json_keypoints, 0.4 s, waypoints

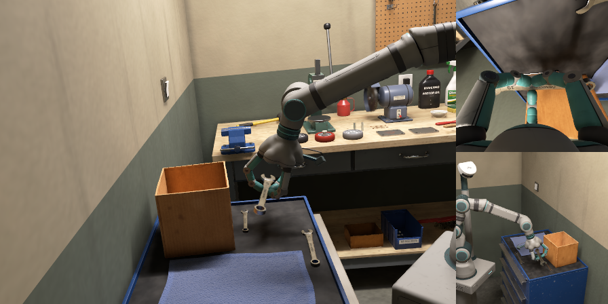R 511 205 1039, 31 15 -94, -7 99 13, 13, tips 0 -11 160, 9 4 160, -24 14 161. Camera -219 1008 1504, 71 -64 -29, -69 -72 -10
{"arm": {"points": [474.2, 187.3, 1151.8, 512.4, 189.1, 1036.9, 510.1, 221.3, 1041.2], "thumb": [0.0, -10.7, 160.1], "index": [8.8, 3.6, 160.1], "middle": [-24.2, 14.4, 160.8]}}

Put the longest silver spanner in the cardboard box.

{"arm": {"points": [444.7, 181.8, 1196.4, 509.3, 209.8, 1098.7, 513.0, 227.2, 1108.3], "thumb": [0.0, -8.4, 158.5], "index": [5.2, 3.2, 157.7], "middle": [-19.0, 11.0, 157.7]}}
